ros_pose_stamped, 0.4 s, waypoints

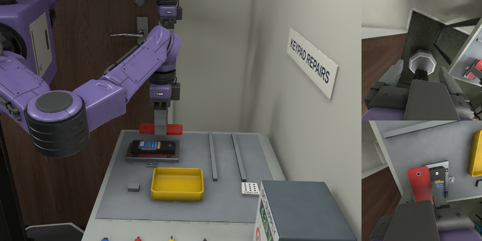R 444 -206 60, -1 0 -100, -16 -99 0, 47. L 489 93 196, 0 0 -100, 0 -100 0, 94. Camera 373 -1024 481, 13 89 -44, 99 -14 2
right_pose: {position: {x: 0.4436, y: -0.2058, z: 0.0595}, orientation: {x: 0.997, y: -0.081, z: -0.005, w: 0.002}}
right_gripper: {position: 0.0469}
left_pose: {position: {x: 0.4886, y: 0.0932, z: 0.1955}, orientation: {x: -1.000, y: 0.000, z: 0.000, w: 0.000}}
left_gripper: {position: 0.0940}

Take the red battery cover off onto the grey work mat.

right_pose: {position: {x: 0.4652, y: -0.1645, z: 0.0242}, orientation: {x: 0.997, y: -0.081, z: -0.001, w: 0.000}}
right_gripper: {position: 0.0360}
left_pose: {position: {x: 0.4883, y: 0.0941, z: 0.1954}, orientation: {x: -1.000, y: 0.000, z: 0.000, w: 0.000}}
